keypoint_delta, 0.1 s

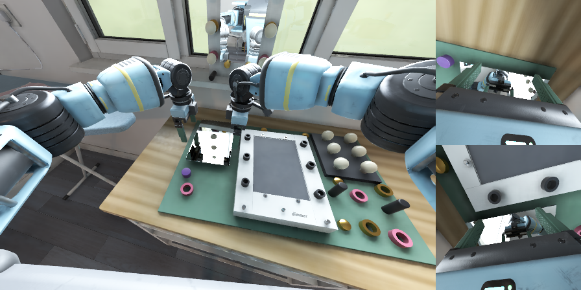R 70 380 402, -3 100 1, -16 0 -99, 110. L -114 380 436, 4 100 -1, 17 0 99, 110. Base. Camera 456, 0 74 68, 100 0 0

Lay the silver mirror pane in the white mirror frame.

R505521504501500500499500500 L501523501504500500503500500 B500500500
